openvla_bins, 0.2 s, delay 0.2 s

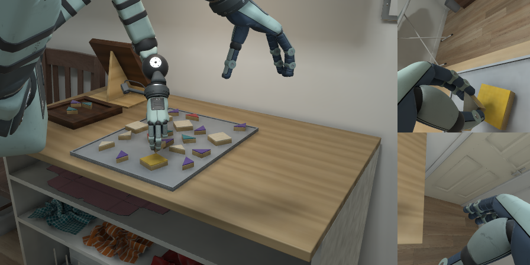R 93 -101 672, -1 92 38, 96 -11 28, 81, tips 13 -10 103, 18 89 104, 3 90 105, -11 90 102. L -114 27 1064, 0 92 38, -15 -38 91, 23, tips 13 -21 105, 20 -55 106, 5 -59 106, -8 -34 51. Base. Camera 499, 0 -92 -38

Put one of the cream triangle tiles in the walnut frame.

128 128 128 128 128 128 255 128 128 128 128 128 128 128 128 128 128 128 128 106 112 162 128 105 117 27 128 128 128 128 128 128 128 128 128 128 128 128 128 128 128
